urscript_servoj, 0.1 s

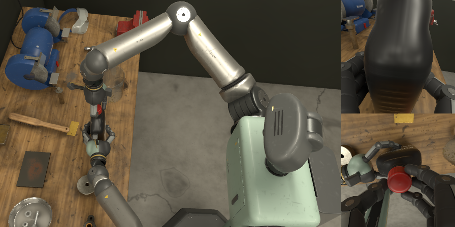R joints 127 39 -136 90 -69 27 -131, 578 -330 242, -1 0 -100, -6 -100 0, 32, tips 0 -23 145, 23 19 146, 0 27 147, -23 10 144. L joints 59 -5 -96 50 -1 22 151, 579 -328 93, 12 -97 -22, -99 -13 2, 50, tips 0 32 144, 23 -35 147, 0 -35 146, -23 -36 146. Torso joints 855. Camera 424 362 1335, -9 -53 -84, -99 -2 12
servoj([2.2085, 0.6760, -2.3683, 1.5791, -1.2096, 0.4775, -2.2863]) # right
rq_move(190) # right
set_thumb([0.000, -0.023, 0.145]) # right
set_index([0.023, 0.019, 0.146]) # right
set_middle([0.000, 0.027, 0.147]) # right
set_ring([-0.023, 0.010, 0.144]) # right
servoj([1.0334, -0.0922, -1.6838, 0.8664, -0.0211, 0.3925, 2.6426]) # left
rq_move(154) # left
set_thumb([0.000, 0.032, 0.144]) # left
set_index([0.023, -0.035, 0.147]) # left
set_middle([0.000, -0.035, 0.146]) # left
set_ring([-0.023, -0.036, 0.146]) # left
set_torso([0.855])

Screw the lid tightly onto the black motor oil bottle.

servoj([2.1969, 0.6831, -2.3550, 1.5855, -1.2156, 0.4575, -2.2065]) # right
rq_move(221) # right
set_thumb([0.000, -0.006, 0.139]) # right
set_index([0.023, 0.008, 0.142]) # right
set_middle([0.000, 0.008, 0.141]) # right
set_ring([-0.023, 0.011, 0.144]) # right
servoj([1.0336, -0.0911, -1.6837, 0.8680, -0.0210, 0.3921, 2.6426]) # left
rq_move(184) # left
set_thumb([0.000, 0.005, 0.136]) # left
set_index([0.023, -0.018, 0.144]) # left
set_middle([0.000, -0.019, 0.144]) # left
set_ring([-0.023, -0.022, 0.144]) # left
